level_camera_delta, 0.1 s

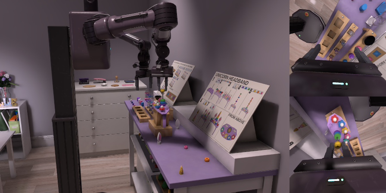R 95 268 1326, 3 98 17, -98 0 18, 25. L -7 331 1675, 0 100 0, 75 0 66, 110. Base. Camera 514, 0 23 97, 100 1 0

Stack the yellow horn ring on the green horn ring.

R500516500500500500475 L500500500 B500500500
